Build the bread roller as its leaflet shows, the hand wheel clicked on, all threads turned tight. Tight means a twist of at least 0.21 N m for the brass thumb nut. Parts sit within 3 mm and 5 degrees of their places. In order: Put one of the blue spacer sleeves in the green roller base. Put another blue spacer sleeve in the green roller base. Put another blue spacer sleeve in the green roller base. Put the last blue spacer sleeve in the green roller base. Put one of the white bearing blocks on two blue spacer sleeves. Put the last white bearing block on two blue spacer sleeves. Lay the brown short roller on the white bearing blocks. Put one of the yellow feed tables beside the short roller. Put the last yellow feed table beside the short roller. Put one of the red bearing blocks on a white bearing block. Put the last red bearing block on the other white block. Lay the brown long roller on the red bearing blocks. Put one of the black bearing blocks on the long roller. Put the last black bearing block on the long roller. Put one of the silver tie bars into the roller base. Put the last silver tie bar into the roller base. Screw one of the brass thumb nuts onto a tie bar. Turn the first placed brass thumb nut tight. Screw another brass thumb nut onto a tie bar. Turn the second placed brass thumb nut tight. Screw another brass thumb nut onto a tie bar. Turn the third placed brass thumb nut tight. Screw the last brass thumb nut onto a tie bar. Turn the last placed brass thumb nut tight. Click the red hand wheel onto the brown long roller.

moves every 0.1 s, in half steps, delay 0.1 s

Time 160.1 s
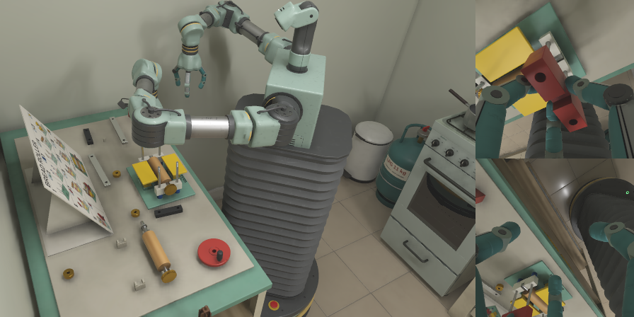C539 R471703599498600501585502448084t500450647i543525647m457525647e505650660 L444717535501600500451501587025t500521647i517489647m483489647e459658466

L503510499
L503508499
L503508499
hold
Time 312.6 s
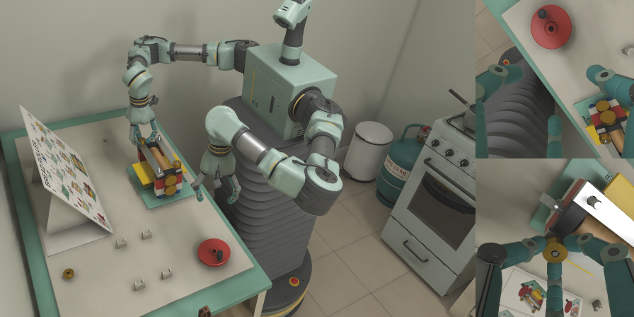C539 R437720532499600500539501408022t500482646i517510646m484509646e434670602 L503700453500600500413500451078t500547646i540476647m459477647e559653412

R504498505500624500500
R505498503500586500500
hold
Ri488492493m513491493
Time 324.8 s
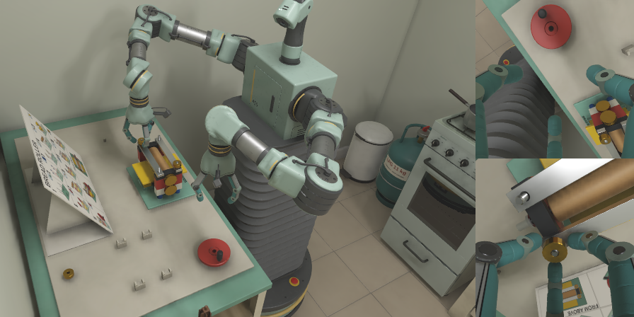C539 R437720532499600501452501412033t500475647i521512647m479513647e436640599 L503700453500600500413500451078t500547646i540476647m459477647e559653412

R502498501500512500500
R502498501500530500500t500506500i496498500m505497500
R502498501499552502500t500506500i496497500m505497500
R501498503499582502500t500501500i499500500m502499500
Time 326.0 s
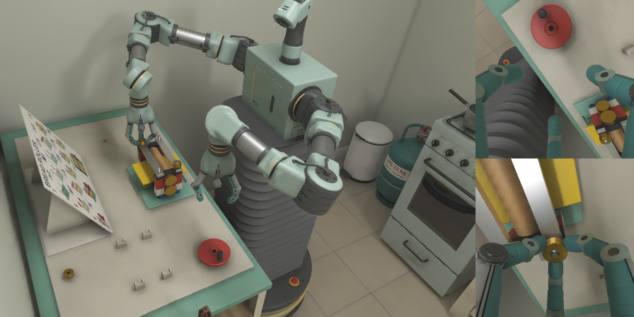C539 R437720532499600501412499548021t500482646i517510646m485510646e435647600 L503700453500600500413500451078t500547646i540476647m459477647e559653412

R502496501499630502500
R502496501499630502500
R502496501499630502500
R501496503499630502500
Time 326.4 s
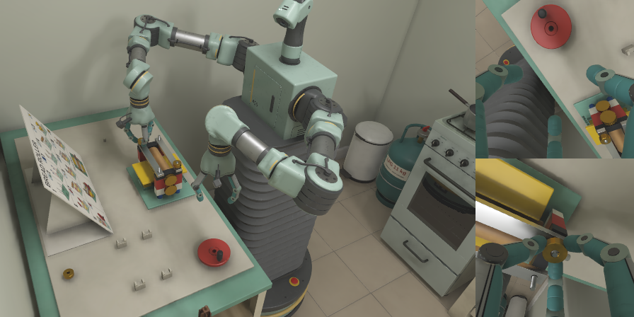C539 R437720532499600502473498596021t500482646i516510646m485510646e435651601 L503700453500600500413500451078t500547646i540476647m459477647e559653412

R501496503499630502500
R501498503499630502500
R501496503499630502500
R501496503501630503500i488492494m511489493
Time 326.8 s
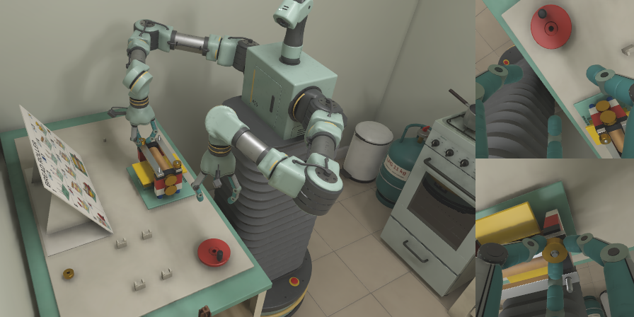C539 R437721532500600501551499586021t500482646i516510646m485510646e434655602 L503700453500600500413500451078t500547646i540476647m459477647e559653412

R501496503501628503500
R502498501501628503500
R501496503499630502500
R501496503499630502500
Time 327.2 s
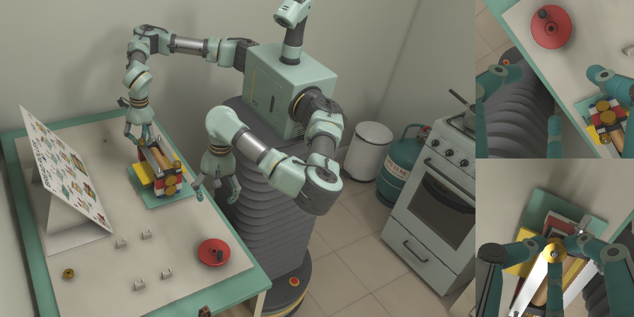C539 R437721532500600502597500524021t500481646i516510646m484509646e434660602 L503700453500600500413500451078t500547646i540476647m459477647e559653412

R501498503499630502500
R501498503499630502500
R501498503499630502500
R501498503499630502500
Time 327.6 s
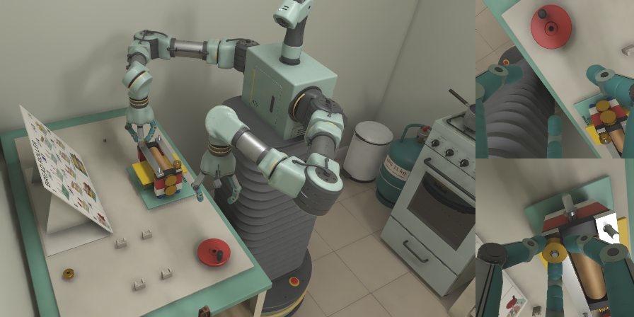C539 R437721532500600501584500446021t500481646i516510646m484509646e434666602 L503700453500600500413500451078t500547646i540476647m459477647e559653412

R501496503501628503500
R501496503499628502500
R503498504499628502500
R503498504499630502500
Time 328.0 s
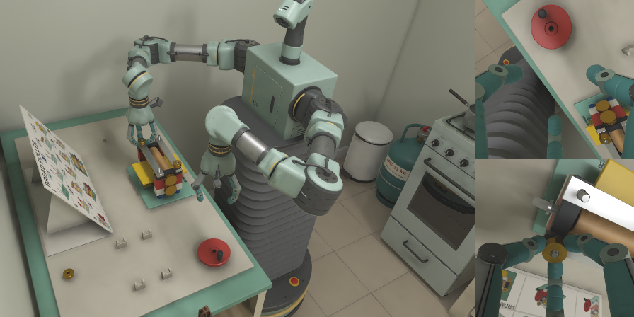C539 R437721532500600501511501401021t500481646i516510646m484509646e434671601 L503700453500600500413500451078t500547646i540476647m459477647e559653412

R503496504499622502500e504540488
R504496502500586500500
hold
R502496501500512500500
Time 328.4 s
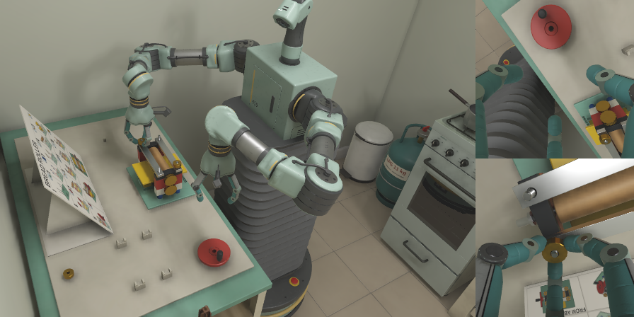C539 R437721532500600501455501411021t500481646i516510646m484509646e435677600 L503700453500600500413500451078t500547646i540476647m459477647e559653412

hold
hold
R503496504500496500500t500508496i491493495m508492495
R503496504500488500500t500503499i497498499m503497499
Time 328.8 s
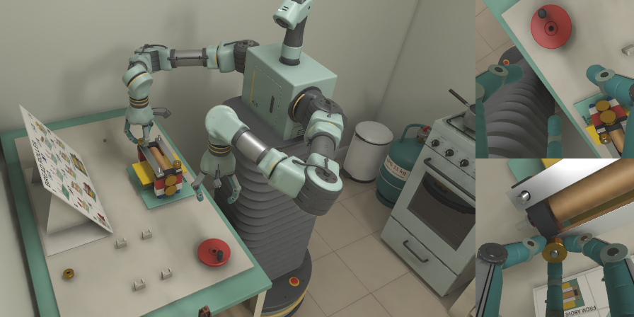C539 R437721532499600501455500411022t500481646i516510646m484509646e435677600 L503700453500600500413500451078t500547646i540476647m459477647e559653412

R503496504500470500500t500499500i501500500m499500500
R503498504500448500500t500498500i502501500m498501500
R501498503500418500500t500497500i503501500m498502500
R502498501501394498500t500496500i503501500m497502500
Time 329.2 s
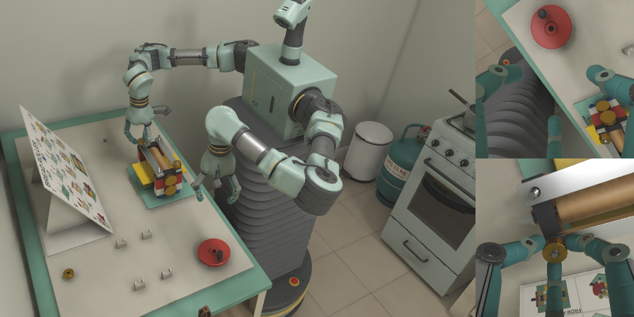C539 R437721532499600501491501400028t500478647i519512647m481511647e434674601 L503700453500600500413500451078t500547646i540476647m459477647e559653412

R502498501501378498500
R502498501501374498500m498501500
R501496503501372498500t500499500i501500500
R501496503501372498500i501500500
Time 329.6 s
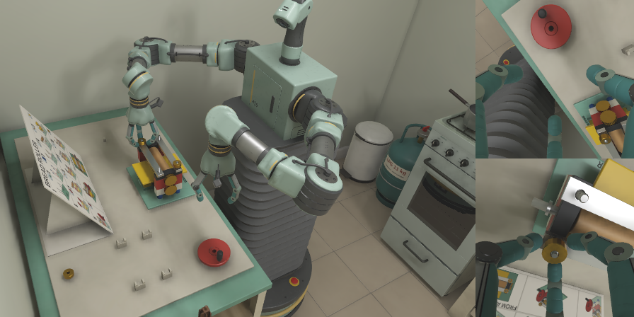C539 R437721532500600501563501423032t500476647i521512647m479512647e434668602 L503700453500600500413500451078t500547646i540476647m459477647e559653412

R502496501501372498500
R502498501501374498500
R502498501501374498500
R502498501501372498500
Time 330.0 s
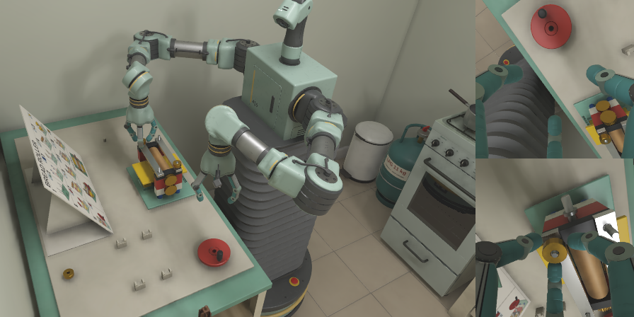C539 R437721532500600502598501480033t500475647i521512647m479512647e434662602 L503700453500600500413500451078t500547646i540476647m459477647e559653412

R502498501501372498500
R502496501501372498500
R503498504501372498500
R503498504499372497500
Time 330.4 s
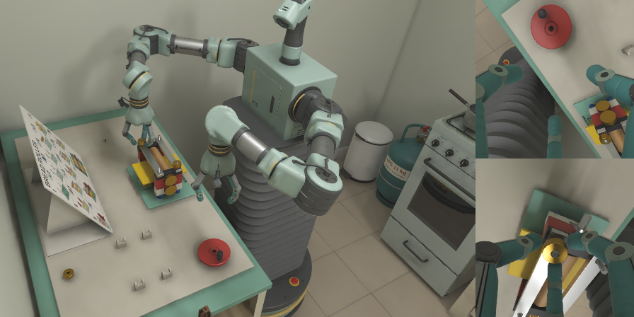C539 R437721532499600502577499564033t500475647i521512647m479512647e434657601 L503700453500600500413500451078t500547646i540476647m459477647e559653412

R501498503499372497500
R501496503499372497500
R502496501500372500500
R502498501500372500500
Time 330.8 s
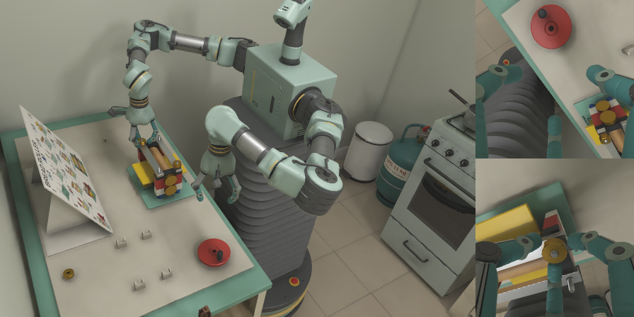C539 R437721532499600501518499598033t500475647i521512647m479512647e434653601 L503700453500600500413500451078t500547646i540476647m459477647e559653412

R502498501501374498500
R502498501501374498500
R501496503501372498500
R503498504501372498500
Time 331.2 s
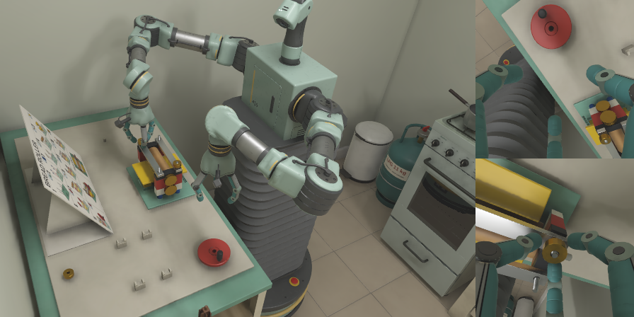C539 R437721532499600501435498576033t500475647i521512647m479512647e435648601 L503700453500600500413500451078t500547646i540476647m459477647e559653412

R502496501501372498500
R502498501501372498500
R502496501501372498500
R501498503499372497500
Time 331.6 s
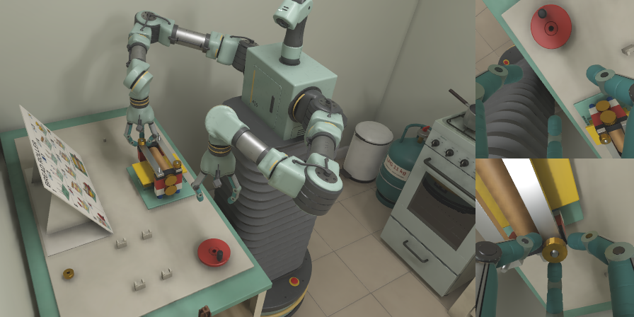C539 R437721532499600501400499507033t500475647i521512647m479512647e435645600 L503700453500600500413500451078t500547646i540476647m459477647e559653412

R501498503501372498500
R501498503501380498500
R504498502501416498500m499500500
R502496501500458500500
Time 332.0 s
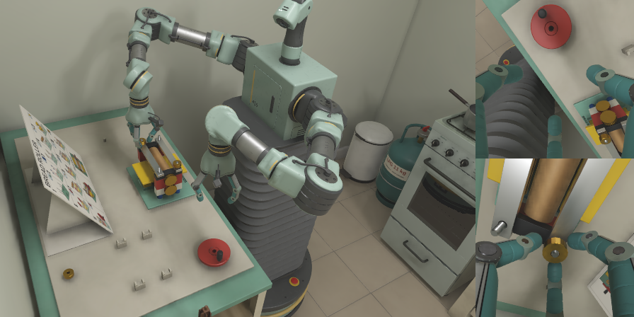C539 R437721532499600501415500448033t500475647i521512647m479512647e436642600 L503700453500600500413500451078t500547646i540476647m459477647e559653412

hold
hold
hold
R502498501500504500500t500505500i495497500m505498500
R502498501500512500500
